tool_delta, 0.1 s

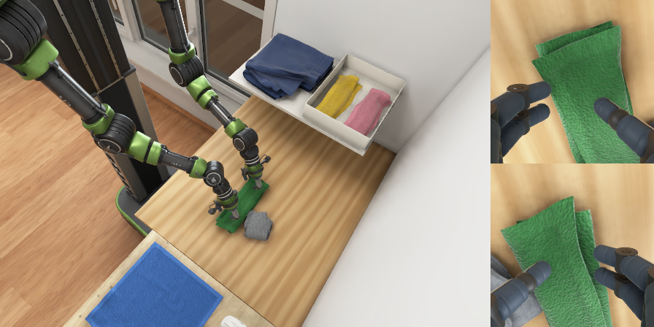R -13 1182 484, -1 100 -1, -71 0 70, 39, tips 0 -29 146, 12 28 147, -12 28 147. L 87 1180 624, 0 100 0, 54 0 -84, 40, tips 0 29 146, 12 -28 147, -12 -28 147. Base. Camera 1241, 4 85 52, 100 -5 0

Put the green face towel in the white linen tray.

R499499519500500500500t500500500i500500500m500500500 L500502519500500500499t500500500i500500500m500501499 B500500500
